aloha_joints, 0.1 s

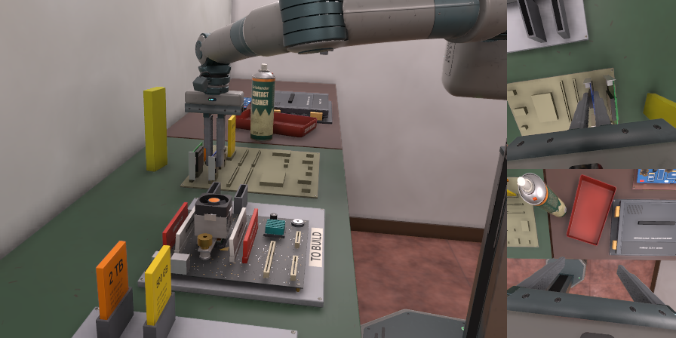R joints 103 59 -86 125 -76 99 -113, 475 -297 270, 0 0 -100, 0 -100 0, 128. L joints 86 45 -101 92 -93 77 -36, 645 306 48, 0 0 -100, 99 13 0, 12. Torso joints 785. Base. Camera 265 1342 411, 25 -91 -33, -96 -27 3
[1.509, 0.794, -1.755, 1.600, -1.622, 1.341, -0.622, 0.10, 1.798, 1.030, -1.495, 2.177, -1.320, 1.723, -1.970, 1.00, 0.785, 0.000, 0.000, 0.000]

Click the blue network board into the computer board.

[1.553, 0.815, -1.737, 1.628, -1.593, 1.389, -0.623, 0.00, 1.798, 1.030, -1.495, 2.178, -1.320, 1.723, -1.969, 1.00, 0.785, 0.000, 0.000, 0.000]
